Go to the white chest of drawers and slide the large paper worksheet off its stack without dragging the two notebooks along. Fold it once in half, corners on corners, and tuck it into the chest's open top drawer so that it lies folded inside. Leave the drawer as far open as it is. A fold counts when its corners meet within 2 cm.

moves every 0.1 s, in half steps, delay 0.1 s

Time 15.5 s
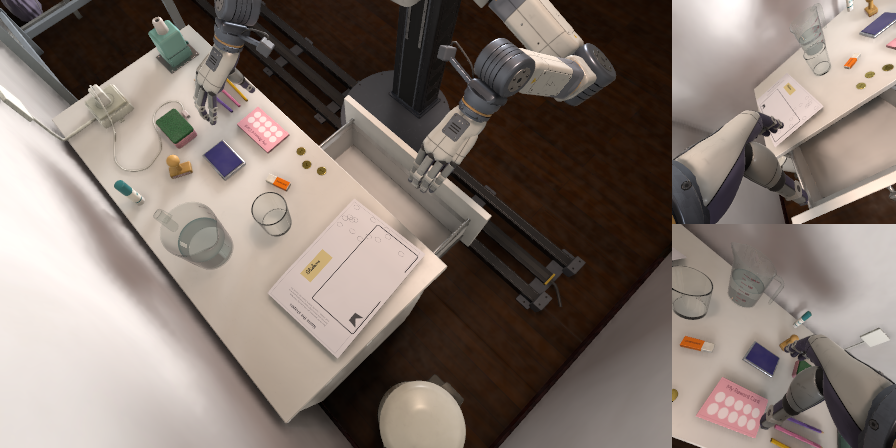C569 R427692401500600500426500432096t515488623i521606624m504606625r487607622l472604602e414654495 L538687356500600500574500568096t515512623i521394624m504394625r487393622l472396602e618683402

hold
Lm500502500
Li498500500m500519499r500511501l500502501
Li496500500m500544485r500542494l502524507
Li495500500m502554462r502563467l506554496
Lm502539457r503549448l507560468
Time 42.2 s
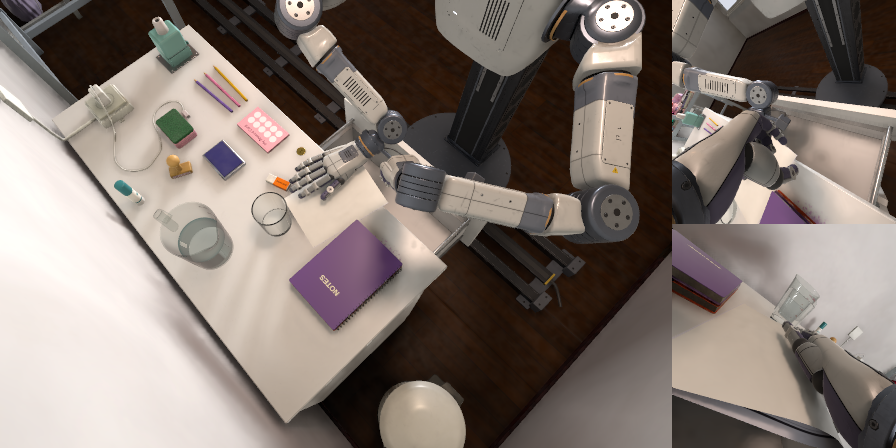C569 R479734366457587477423451459029t557603575i526641600m505654602r483645597l460622585e469662435 L524703348495599490507490401021t515478624i515428625m507457574r490460566l479461559e602673319

R468450545505490491500i500501498 L514498514477518495500
R462452560507488490500 L513498515477518495500
R456454572508488488500 L512500517477518495500
R452454576508486488500i500501499 L510502518477518498500
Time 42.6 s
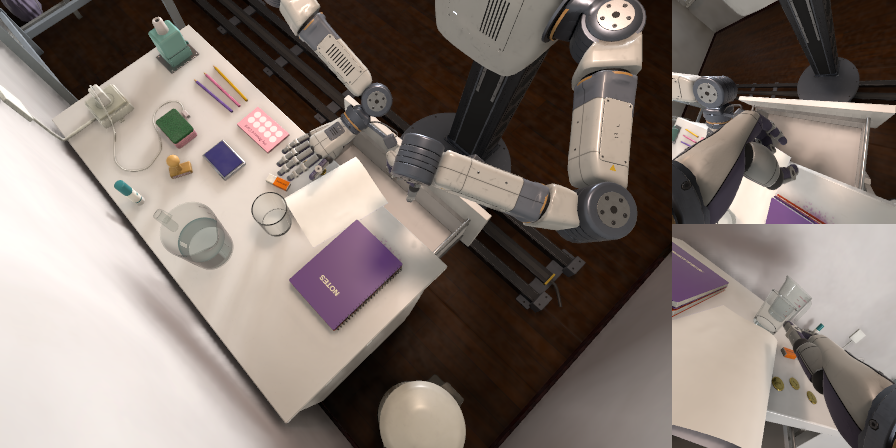C569 R474726374463590478423456453028t556604574i526641600m505654602r483645597l460622585e461651448 L527703350496597476496476403021t515478624i515428625m507457574r490460566l479461559e599670319

R451456577510484487500i500501499 L502508521479522502500
R451456577510484487500 L491514524479526508500
R455458573510486487500i501502498e492468639 L482520527479530510500
R459462566508488488500i501502497e499494637 L478522529479530510500
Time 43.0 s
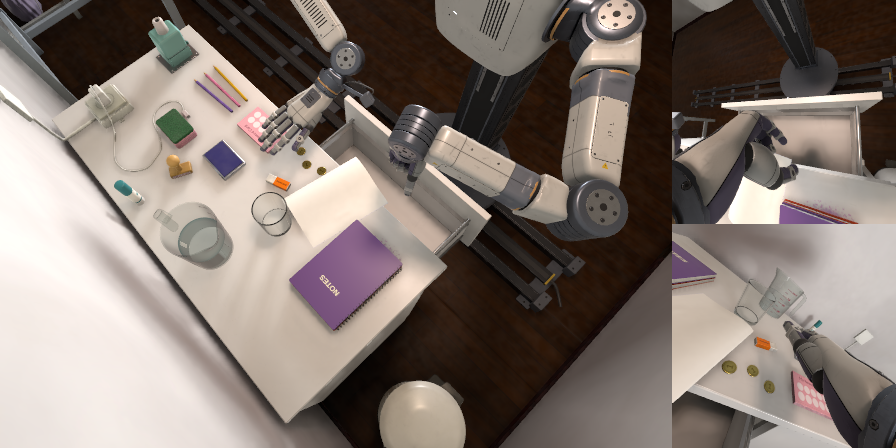C569 R463715392474595481426468441028t556604574i526641600m505654602r483645597l460622585e455640474 L526705354488591461480459411021t515478624i515428625m507457574r490460566l479461559e595669320

R469470550505490491500i500501498e504514614 L477524530479532510500e470498508
R477478536503492494500e506518583 L475524529479532510500
R488490519i500503496e505512541 L475524529480532512500
Ri501503496e502506516 L477526527480532512500
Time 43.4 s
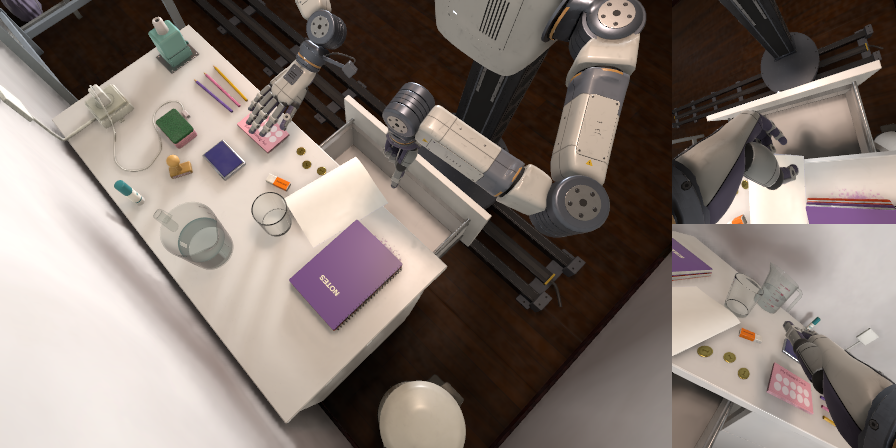C569 R458710401480596482429473435028t556604574i526640601m505654602r483645597l460622585e455640498 L521709359473584453466446423021t515478624i515428625m507457574r490460566l479461559e589669321

R499500499 L478526529480532512500
L477524527480532512500
Ri500503496 L477524527480532512500
L477524527480530512500
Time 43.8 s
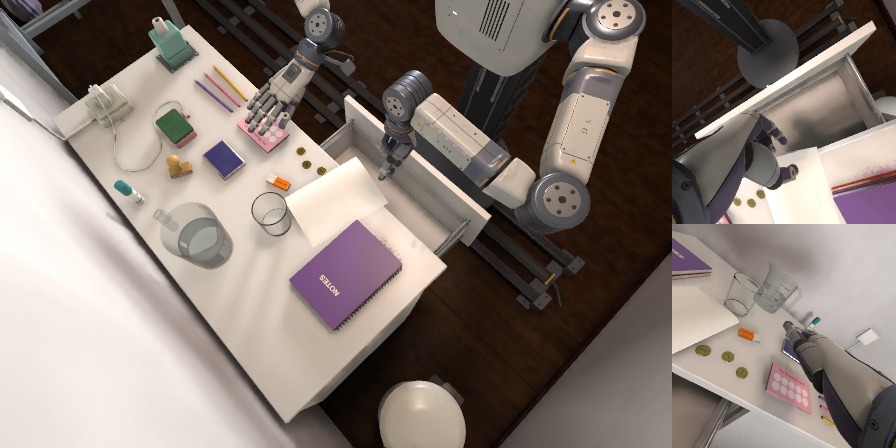C569 R457710402481597482429474435028t556604574i527640601m505654602r483645597l460622585e455641500 L515714365453572450455431443021t515478624i515428625m507457574r490460566l479461559e583671324

L479528525482526510500
L482532522483522512500
L483536517486516512500
L488538513489510512500
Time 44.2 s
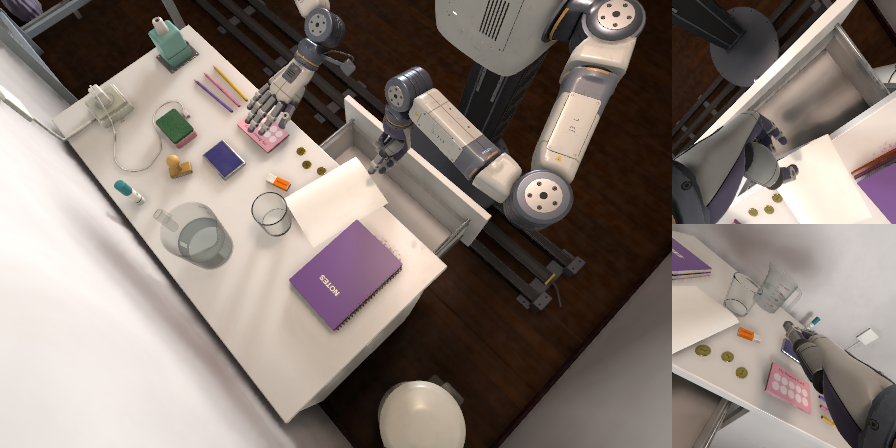C569 R457710402481596482429474435028t556604574i526641601m505654602r483645597l460622585e455641500 L510720370438561451452421461021t515478624i515428625m507457574r490460566l479461559e578673326

L489534509493506510500
L493526507495504509500
L497512503
L499504501
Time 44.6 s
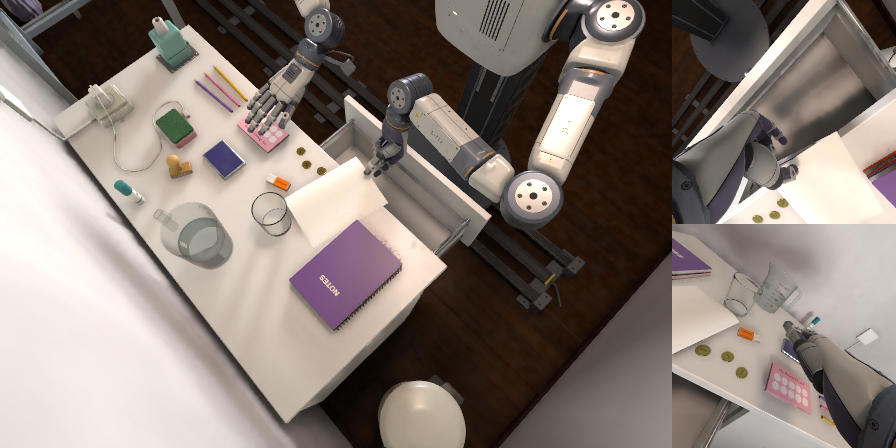C569 R457710402481596482429474435028t556604574i526641601m505654602r483645597l460622585e455641500 L508726372433554450456416468021t515478624i515428625m507457574r490460566l479461559e577677328

hold
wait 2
L493500493
L483502486
L474502484
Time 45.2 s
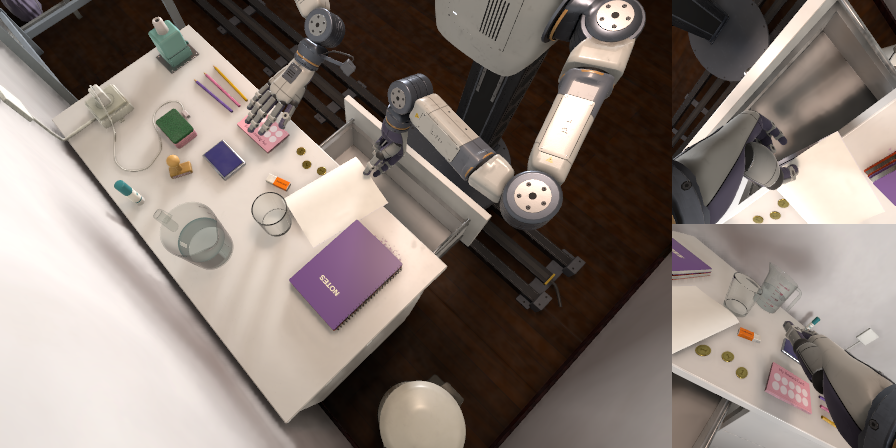C569 R457710402481596482429474435028t556604574i526641601m505654602r483645597l460622585e455641500 L508726372432554450456416468021t515478624i515428625m507457574r490460566l479461559e577677328

L473502485
L477502486
L483502489
L490500493
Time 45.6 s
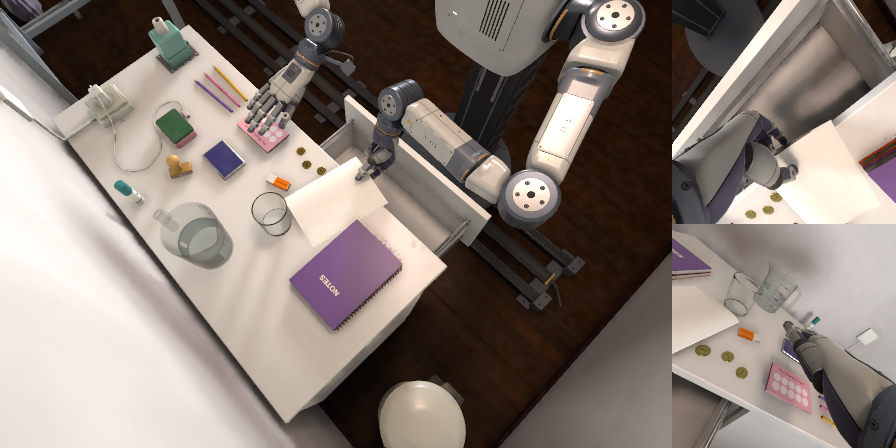C569 R457710402481596482429474435028t556604574i526641601m505654602r483645597l460622585e455641500 L502727369433555450456416468021t515478624i515428625m507457574r490460566l479461559e576676328

hold
L500500500
Lt500495500i500505500
hold
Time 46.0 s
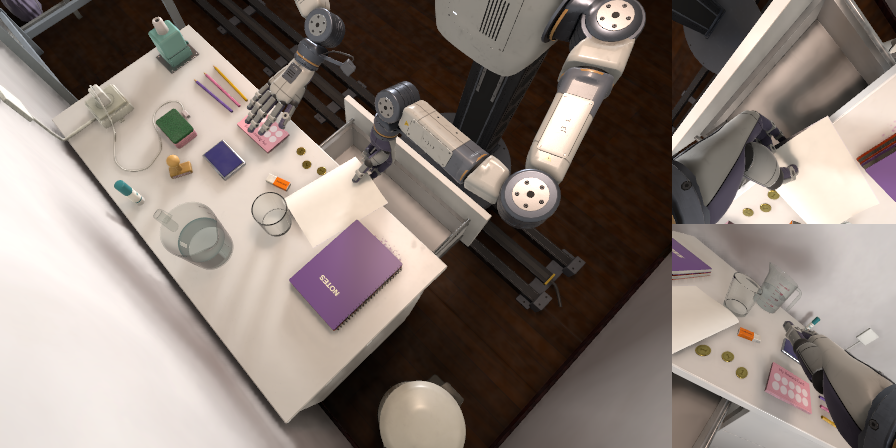C569 R457710402481596482429474435028t556604574i526641601m505654602r483645597l460622585e455641500 L501727368433554450456416468021t515478624i515428625m507457574r490460566l479461559e575676328

Lt500495500i500505500
Lt500496500i500505500
Lt500496500i500505500
Lt500496500i500505500
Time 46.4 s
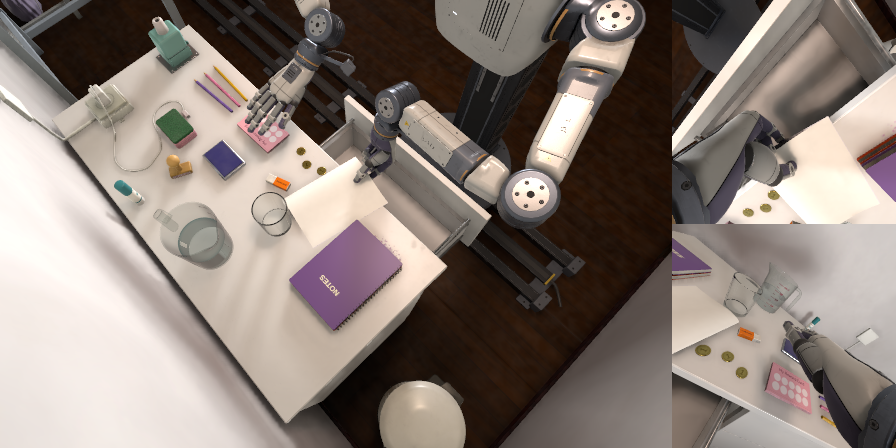C569 R457710402481596482429474435028t556604574i526641601m505654602r483645597l460622585e455641500 L501727368433554450456416468011t515472624i515435626m507457574r490460566l479461559e575676328

Lt500496500i500505500
Lt500496500i500505500
Lt500496500i501505500
Lt500495500i501506500
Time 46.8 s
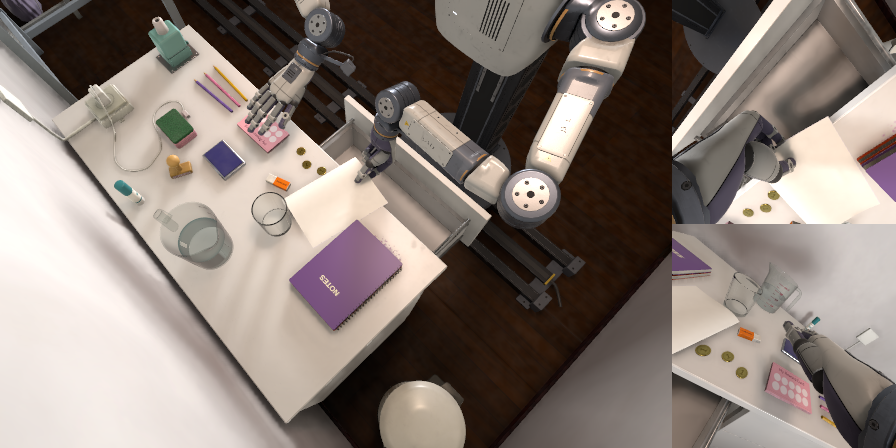C569 R457710402481596482429474435028t556604574i526641601m505654602r483645597l460622585e455641500 L501727368433554450456416468003t515467624i516441626m507457574r490460566l479461559e575676328

Lt500495500i501506500
Lt499495500i500506500
Lt500495500i501506499
Lt500495500i501506498
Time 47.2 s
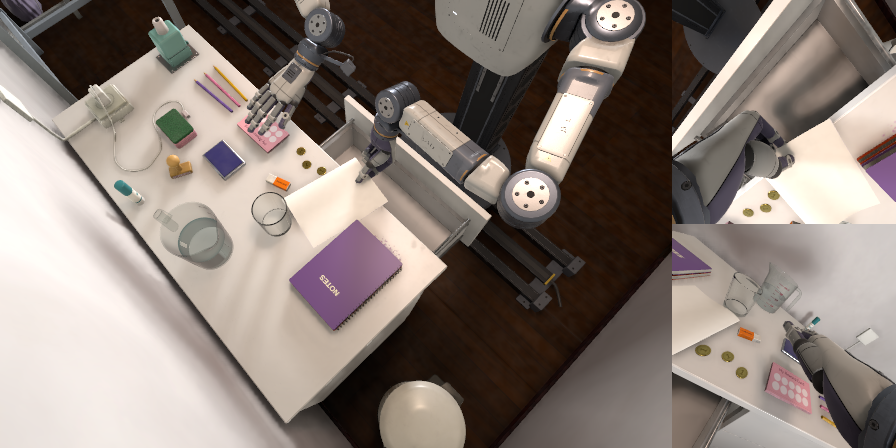C569 R457710402481596482429474435028t556604574i526641601m505654602r483645597l460622585e455641500 L501727368433554450456416468000t515462625i516447626m507457574r490460566l479461559e575676328

Lt500493499
Lt500495498i500504499
Lt501488496i501509497m500500498r500500498l500499498
Lt501488497m500500497r500500497l500500497
Lm500500497r500500497
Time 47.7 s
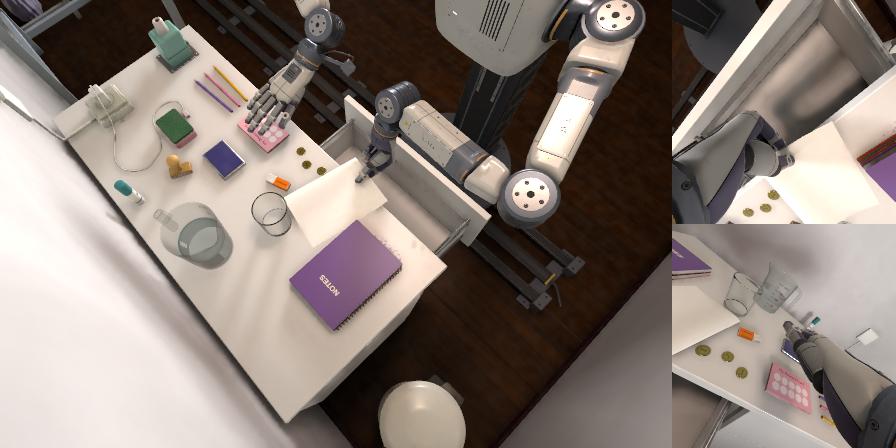C569 R457710402481596482429474435028t556604574i526641601m505654602r483645597l460622585e455641500 L501727368433554450456416468000t515462625i517449626m507457574r490460566l479461559e575676328

L500496500m500500497r500500497l500500498
L500490500m500500497r500500497l501499498
L500486500m500500497r500499498
L500486500m500500497r500499498l500499498
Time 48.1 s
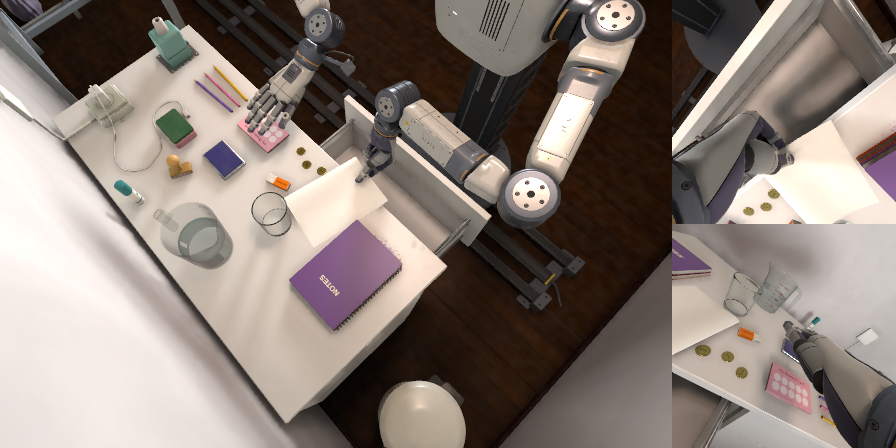C569 R457710402481596482429474435028t556604574i526641601m505654602r483645597l460622585e455641500 L501726368432554450456416468000t515461626i516447626m507457569r490460561l479460556e575676328

L500490500m500499498
Lr500499499
hold
hold
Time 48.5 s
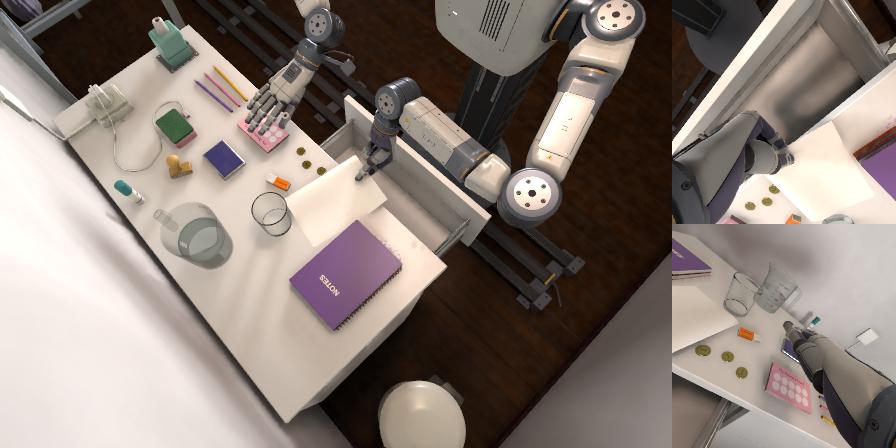C569 R457710402481596482429474435028t556604574i526641601m505654602r483645597l460622585e455641500 L501724368433554450456416468000t515461626i516447626m507456567r490459559l478459554e575675328

L509486508501500499500
L519470518504498496500
L529454530505496491500
L539448540508494488500
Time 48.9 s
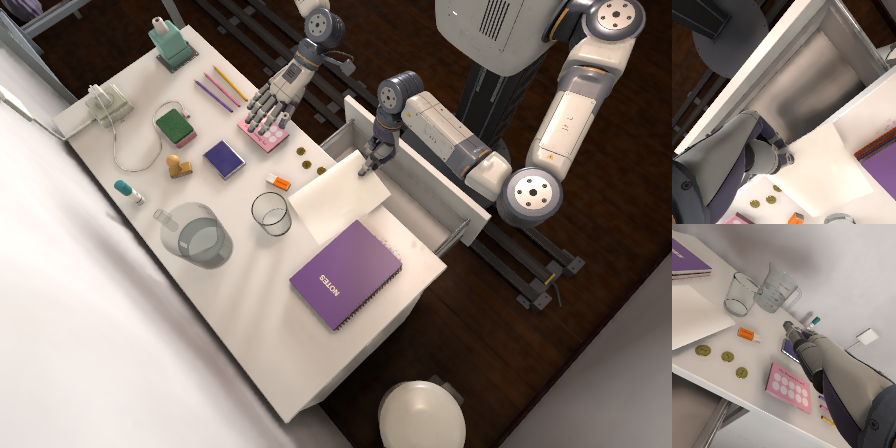C569 R457710402481596482429474435028t556604574i526641601m505654602r483645597l460622585e455641500 L503721370433556451455417466000t515461626i516447626m507456567r490458559l478459554e575674328

L548444551511494486500
L554442557512492484500e476462505
L561446561512492484500e473444505
L562454562511490486500e475432503
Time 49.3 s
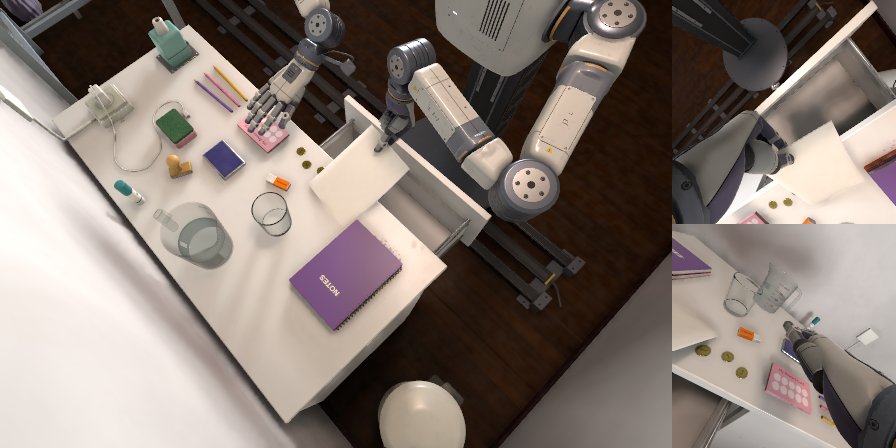C569 R457710402481596482429474435028t556604574i526641601m505654602r483645597l460622585e455641500 L514708381442567453449425457000t515461626i516447626m507456567r490458559l478459554e571668329

L562464562511490486500e473448511
L558470558511490488500e476466513
L548480546508492491500e483470509
L533486532506494494500e487464507
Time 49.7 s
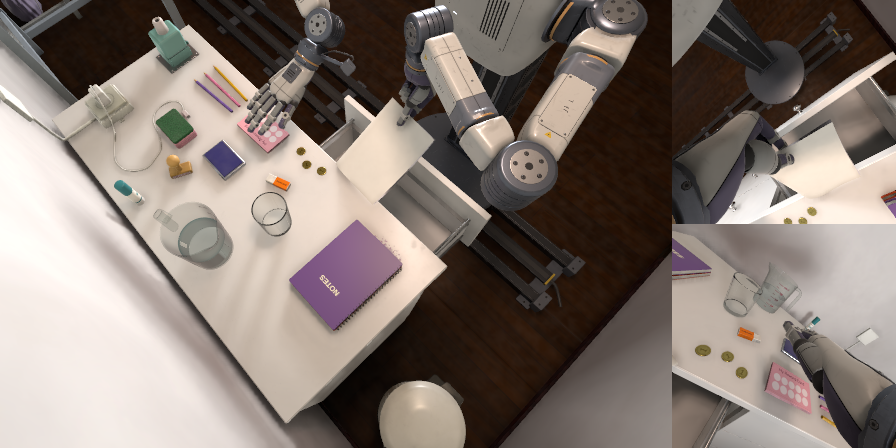C569 R457710402481596482429474435028t556604574i526641601m505654602r483645597l460622585e455641500 L527701393451575454446433449000t515461626i516447626m507456566r490458559l478459554e566658331

L517494517e493474504
hold
L500500500501500499500
L499500499
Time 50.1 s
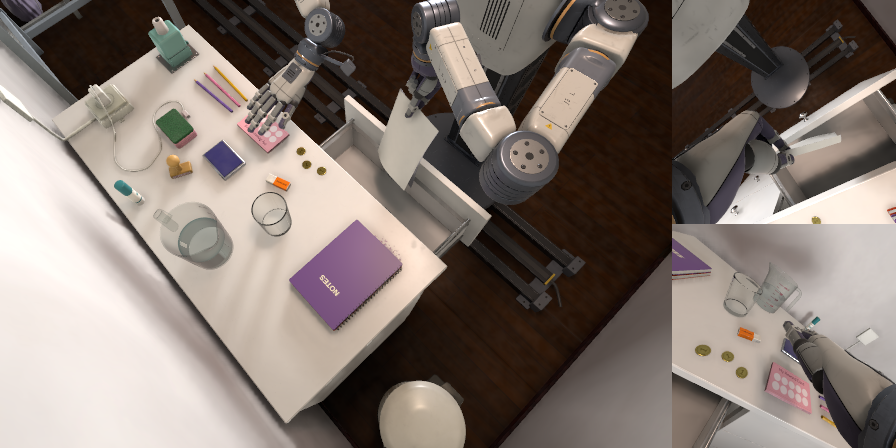C569 R457710402481596482429474435028t556604574i526641601m505654602r483645597l460622585e455641500 L531700396454576455445435447000t515461626i516447626m507456567r490458559l478459554e564653332

hold
hold
hold
hold
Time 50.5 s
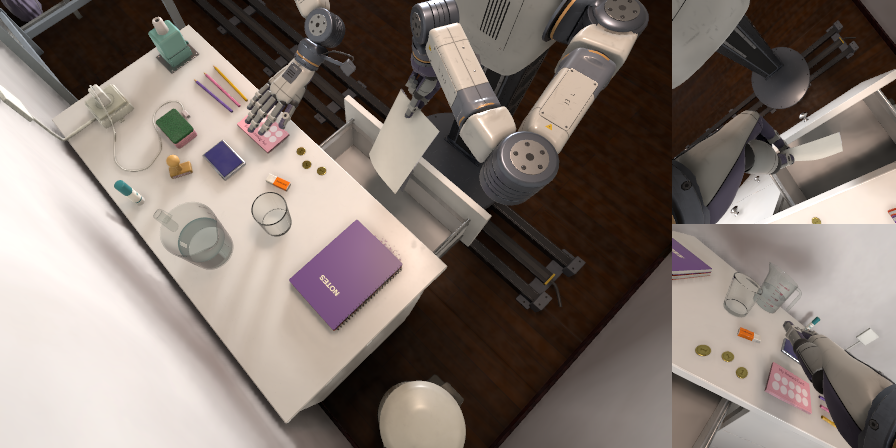C569 R457710402481596482429474435028t556604574i526641601m505654602r483645597l460622585e455641500 L531700396454577455445436447000t515461626i516447626m507456567r490458559l478459554e564653332

hold
hold
hold
hold
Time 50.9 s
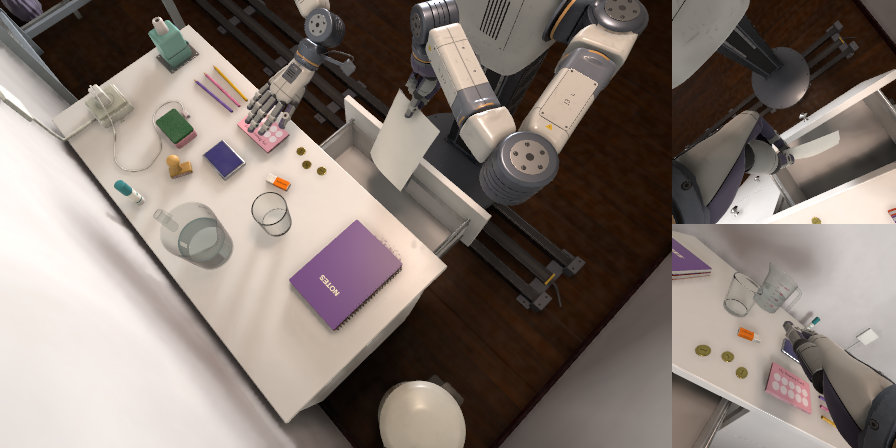C569 R457710402481596482429474435028t556604574i526641601m505654602r483645597l460622585e455641500 L531700396454577455445436447000t515461626i516447626m507456567r490458559l478459554e564653332

hold
hold
hold
hold
hold
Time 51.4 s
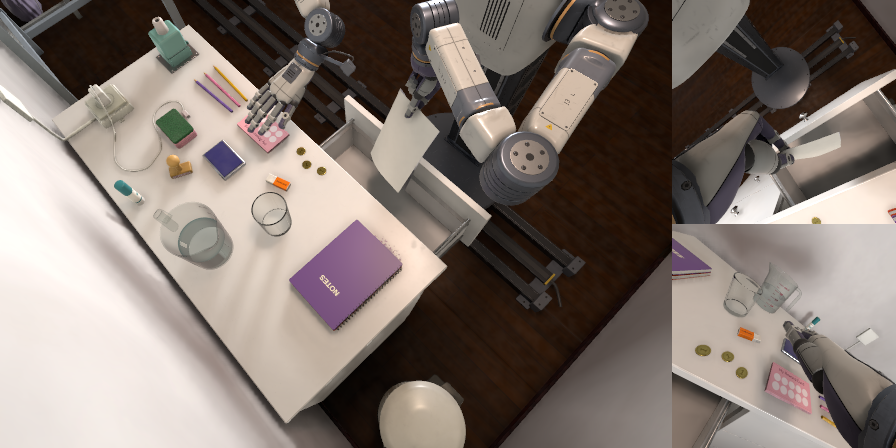C569 R457710402481596482429474435028t556604574i526641601m505654602r483645597l460622585e455641500 L531700396454577455445436447000t515461626i516447626m507456567r490458559l478459554e564653332

hold
L499504499
L488524486497500503500
L478546471494500506500
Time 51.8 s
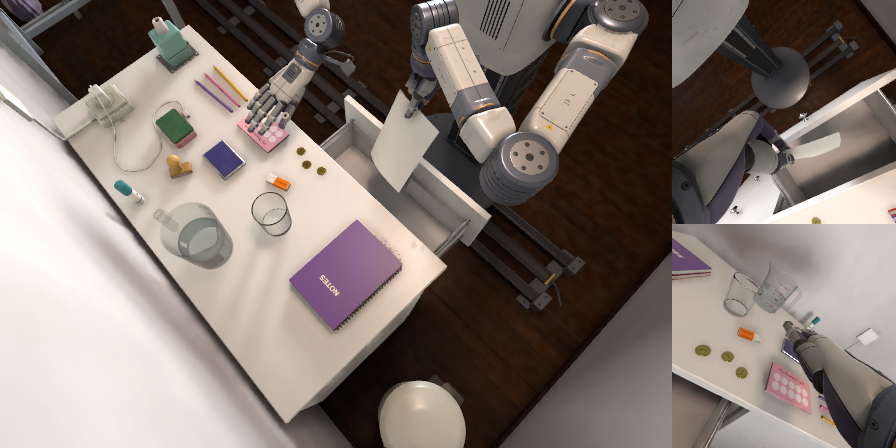C569 R457710402481596482429474435028t556604574i526641601m505654602r483645597l460622585e455641500 L530701396454576455445435447000t515461626i516447626m507456566r490458559l478459554e564653332

L471562458493500507500
L466570454493500507500
L462570450492500509500
L459564447490500510500
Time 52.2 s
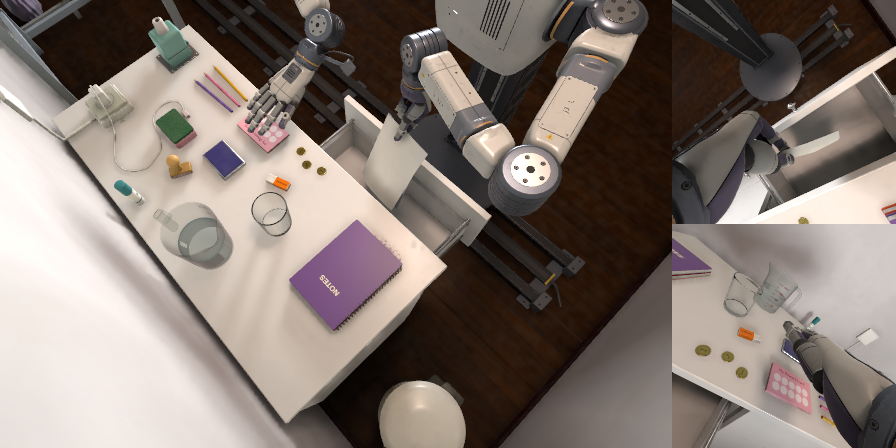C569 R457710402481596482429474435028t556604574i526641601m505654602r483645597l460622585e455641500 L524714387450572451449430450000t515461626i516447626m507456567r490458559l478459554e568659330

L456558447492500509500
L455556446492500509500
L458556449493502507500
L462556456
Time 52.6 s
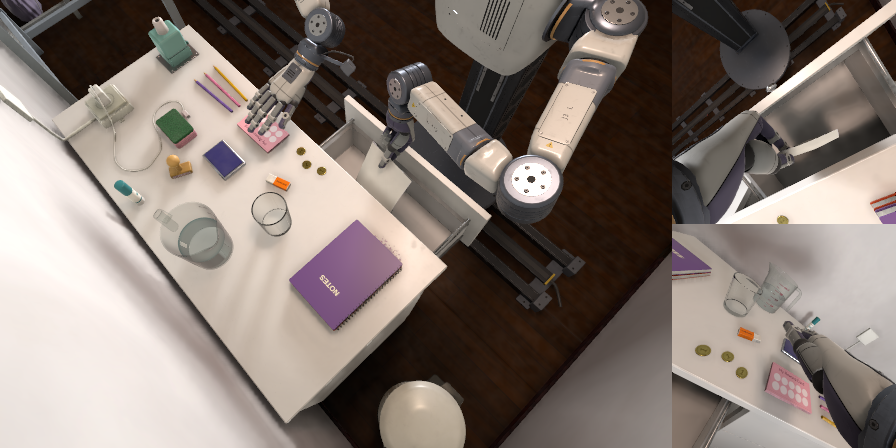C569 R457710402481596482429474435028t556604574i526641601m505654602r483645597l460622585e455641500 L514726376446565447453424454000t515461626i516447626m507456567r490458559l478459554e572665328

L468562467
L474564475503500500500
L480566481506500497500
L483562483506500494500
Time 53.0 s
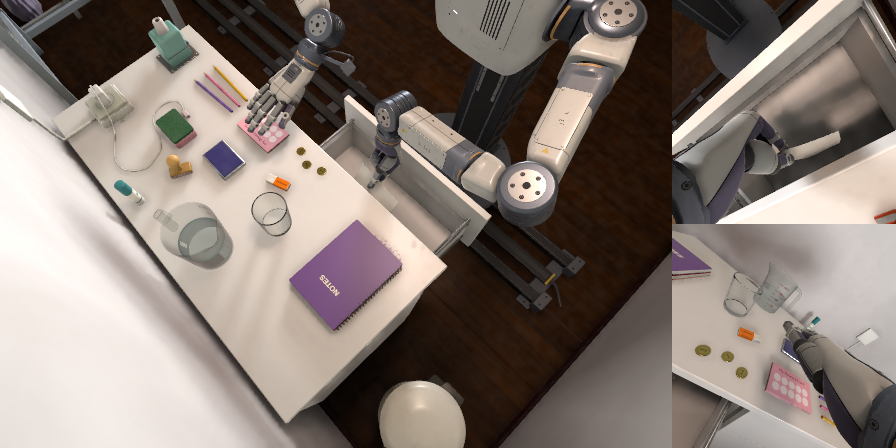C569 R457710402481596482429474435028t556604574i526641601m505654602r483645597l460622585e455641500 L508737370446565447453424455000t515461626i516447626m507456567r490458559l478459554e573670328

L486560486504500496500
L488558489504500496500
L491558492
L494554494
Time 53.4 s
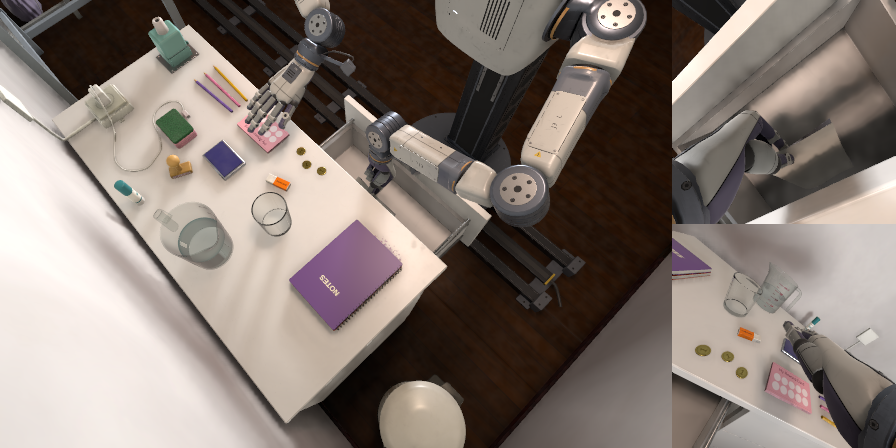C569 R457710402481596482429474435028t556604574i526641601m505654602r483645597l460622585e455641500 L505752366449569449451427452000t515461626i516447626m507456567r490458559l478459554e573677330

L496550496503500500500
L496548496
L496548496
L496546496t501490497i502510497
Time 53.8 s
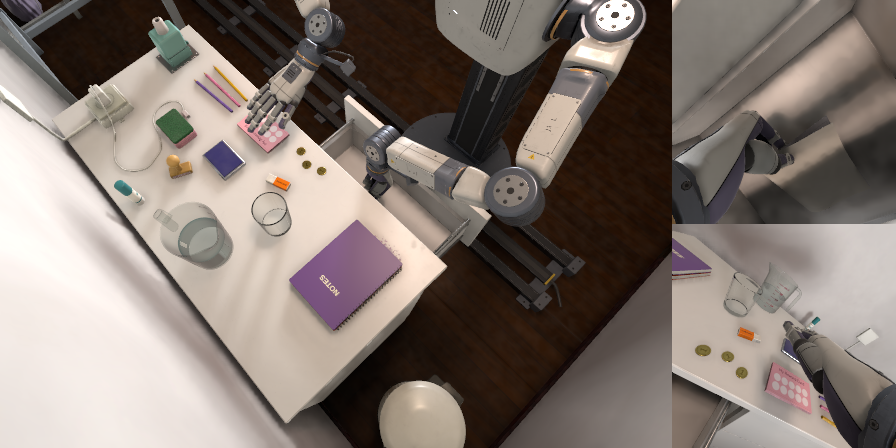C569 R457710402481596482429474435028t556604574i526641601m505654602r483645597l460622585e455641500 L504761365449570450450428451000t515461626i516447626m507456567r490458559l478459554e573682333

L497536497t501497498i501503499m500500502r500500501l500500501
L499526499t500509499i499489500m500501505r500500502l501502503
L499514499t500516499i498480501m500500506r500503504l501502504
L500506500t500516499i498480499m500500505r500502504
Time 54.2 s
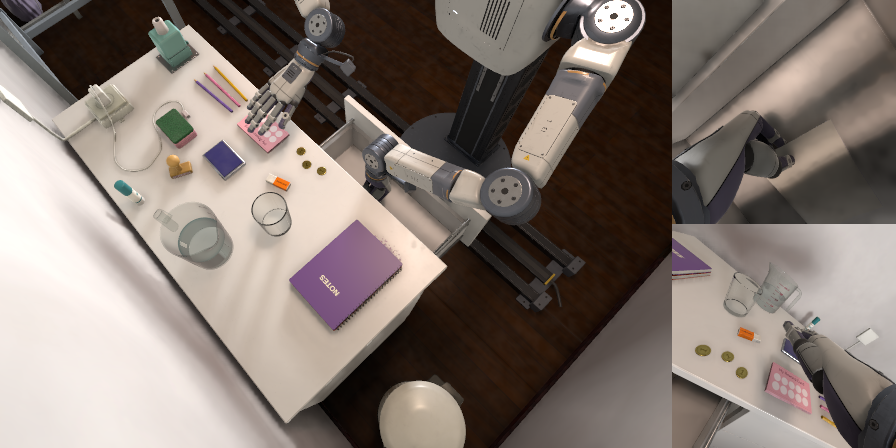C569 R457710402481596482429474435028t556604574i526641601m505654602r483645597l460622585e455641500 L503769365449570450450428451000t515463625i517447626m507456569r490459560l479460555e572686335

Li499489499r500501503
Ll500500502
Lr500500502
Lr500499501
Lr500499501
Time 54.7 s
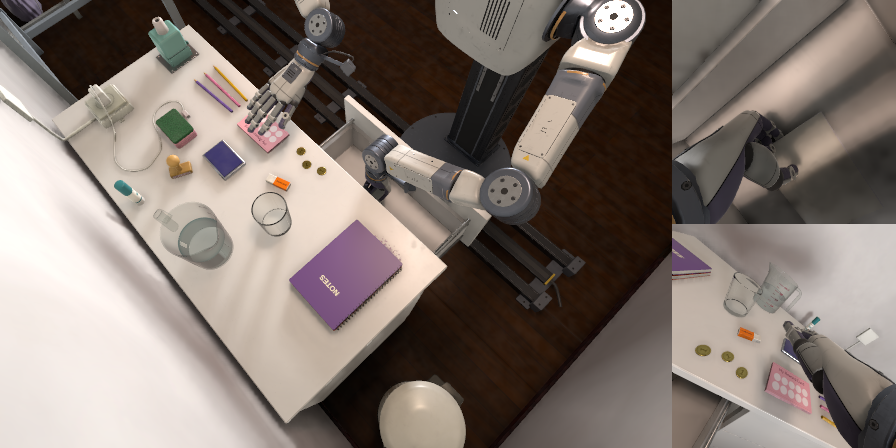C569 R457710402481596482429474435028t556604574i526641601m505654602r483645597l460622585e455641500 L503770365449570450450428451021t515479624i515428625m507456574r490461565l479462559e572687335

L503498503501500499500
L507498507504500496500
L510498510506500494500
L513496512507500493500
L514496514508500491500
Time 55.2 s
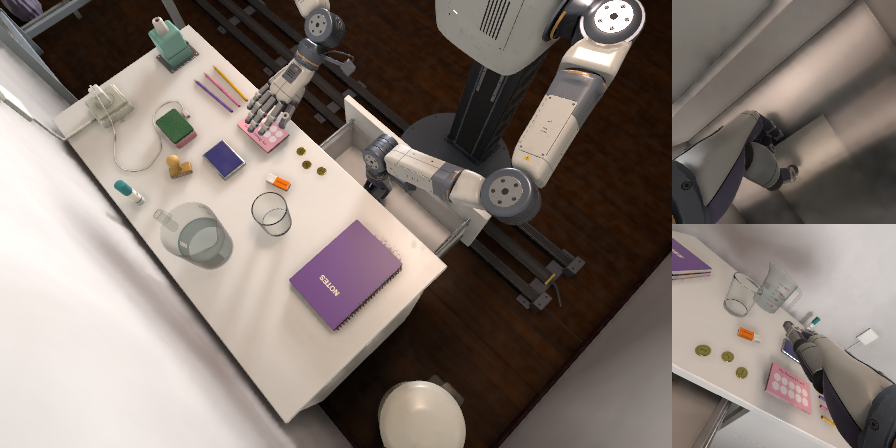C569 R457710402481596482429474435028t556604574i526641601m505654602r483645597l460622585e455641500 L504769366450571451449430450022t515479624i515428625m507456574r491460566l479461559e573686335

L516496515508500491500e496492496
L513496512507500493500e496492496
L510494510506500494500e500496497
L506484506504500496500
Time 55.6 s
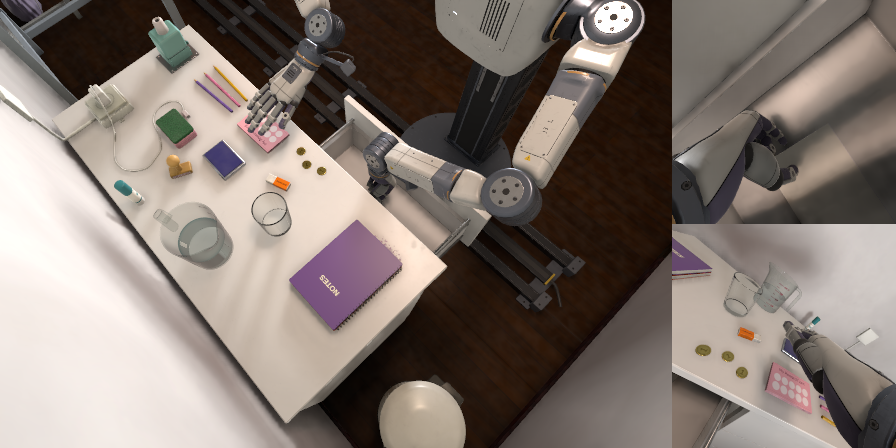C569 R457710402481596482429474435028t556604574i526641601m505654602r483645597l460622585e455641500 L508769369454577455445436446022t515479624i515428625m507456574r491460566l479461559e572685334

L503470503503500497500
L500450500503500497500
L500432500504500496500
L501414501504500496500t500507500i500493500
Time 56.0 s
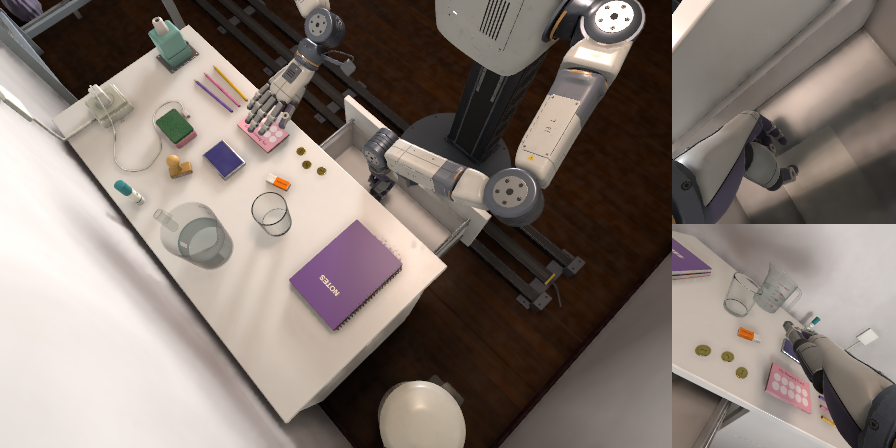C569 R457710402481596482429474435028t556604574i526641601m505654602r483645597l460622585e455641500 L509763370456579458443439445022t515479624i515428625m507456574r491460566l479461559e573683332

L504406504
L504398504503500497500
L506394506504498496500
L510390504504496496500t500510500i500490500e501444487
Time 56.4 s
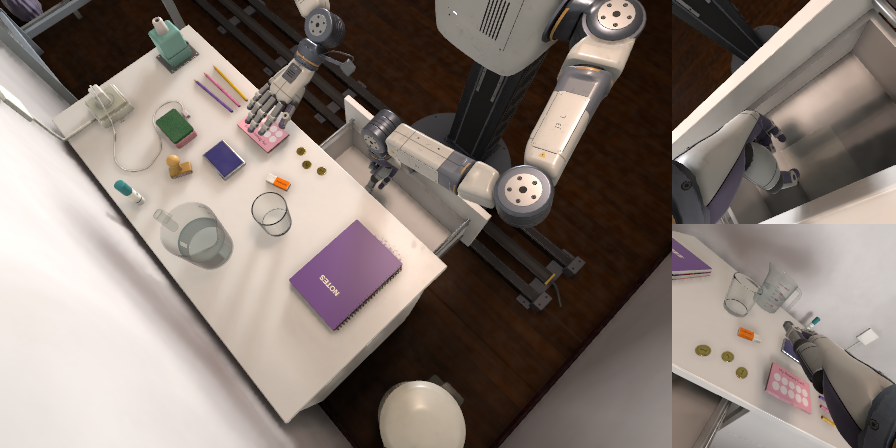C569 R457710402481596482429474435028t556604574i526641601m505654602r483645597l460622585e455641500 L510747371458581459442441443030t515485624i515422625m507456574r491460566l479461559e574674329

L516394504503494494500t500522500i500479500e505444486
L520394502506490494500t500524499i500476498e505442489
L524396501506484494500t500517498
L524406498506484494500
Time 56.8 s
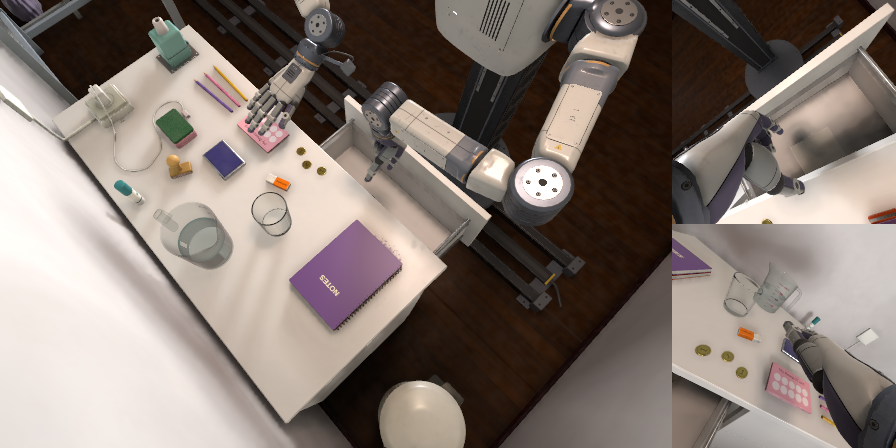C569 R457710402481596482429474435028t556604574i526641601m505654602r483645597l460622585e455641500 L513722372463584461442446439062t515505624i515401625m507456574r491460566l479461559e575662326

L521426498506486494500
L514452500
L506478500501496499500
hold
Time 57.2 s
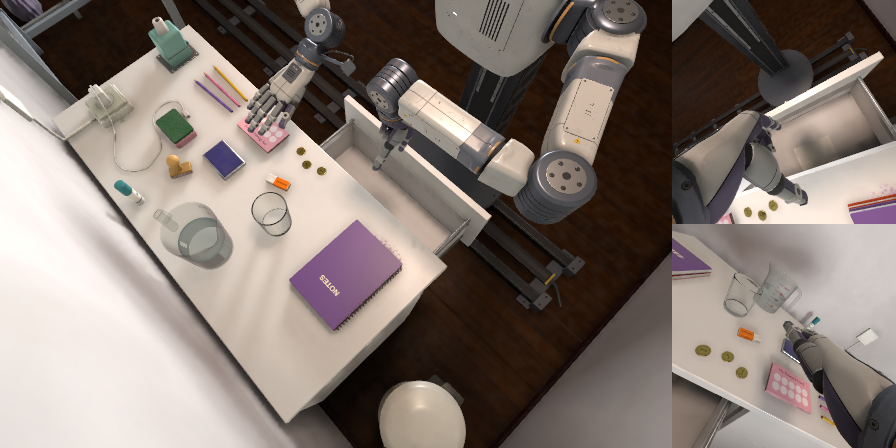C569 R457710402481596482429474435028t556604574i526641601m505654602r483645597l460622585e455641500 L517707371469586461447450432072t515512623i515395624m507456574r491460566l479461559e577655324

hold
hold
hold
hold
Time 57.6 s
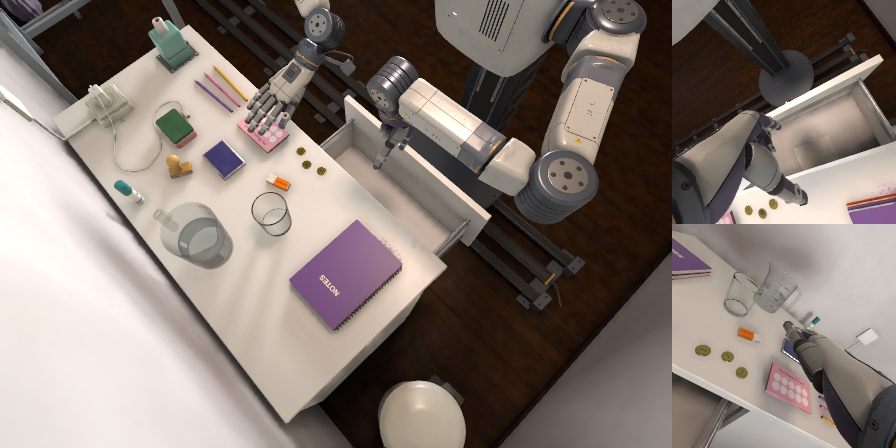C569 R457710402481596482429474435028t556604574i526641601m505654602r483645597l460622585e455641500 L518705371469587461447450431072t515512623i515395624m507456574r491460566l479461559e577654324

hold
hold
hold
hold
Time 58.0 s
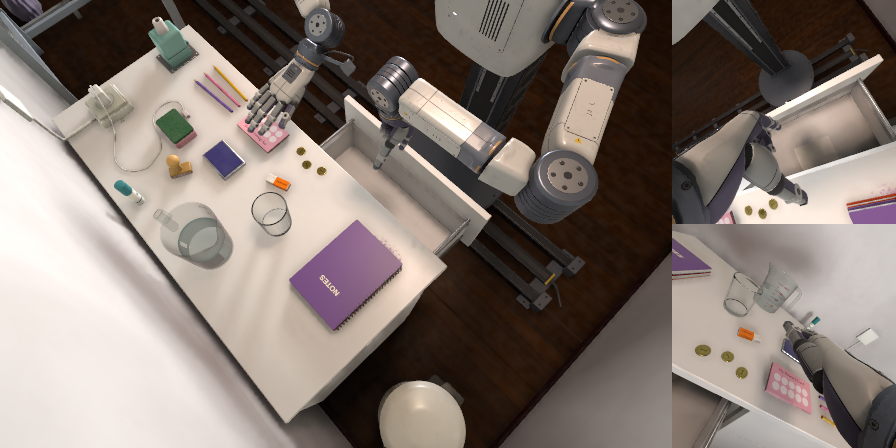C569 R457710402481596482429474435028t556604574i526641601m505654602r483645597l460622585e455641500 L518705371469587460447450432072t515512623i515395624m507456574r491460566l479461559e577654324

hold
